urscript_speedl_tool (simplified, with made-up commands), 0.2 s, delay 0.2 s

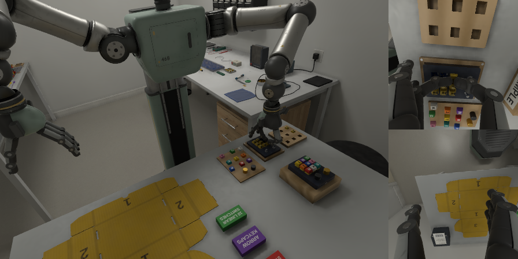R -430 341 428, 0 100 0, 89 0 46, 126, tips 0 -75 145, 23 74 147, 0 74 147, -23 74 147. L 244 576 703, 0 100 -1, 47 -1 -88, 2, tips 0 10 129, 23 -82 144, 0 -9 131, -23 -79 145. Base. Camera 603, -6 56 82, 99 10 0

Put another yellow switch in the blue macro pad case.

right: speedl(in_tool([0.000, 0.000, 0.000, 0.00, 0.00, 0.00]), a=5)
right: rq_move(0)
right: set_thumb([0.000, 0.000, 0.000])
right: set_index([0.000, 0.000, 0.000])
right: set_middle([0.000, 0.000, 0.000])
right: set_ring([0.000, 0.000, 0.000])
left: speedl(in_tool([0.039, -0.012, -0.038, 0.00, 0.00, 0.00]), a=5)
left: rq_move(246)
left: set_thumb([0.000, 0.000, 0.000])
left: set_index([0.000, -0.047, -0.028])
left: set_middle([0.000, 0.000, 0.000])
left: set_ring([0.000, -0.053, -0.030])
set_base([0.000, 0.000, 0.00])
